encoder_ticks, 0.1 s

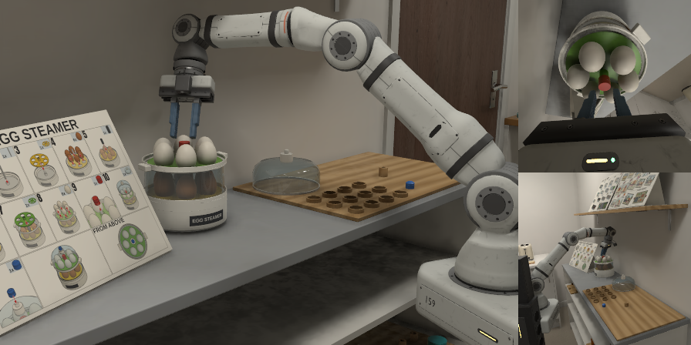R joints 53 43 51 24 95 70, 515 -459 199, 24 36 -90, -83 55 0, 31. Torso joints 433. Base. Camera 998 974 477, -41 -88 -24, -91 42 0
2654,2537,2630,2319,3124,2849,31,433,0,0,2048

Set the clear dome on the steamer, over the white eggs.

2658,2534,2619,2319,3137,2851,31,433,0,0,2048
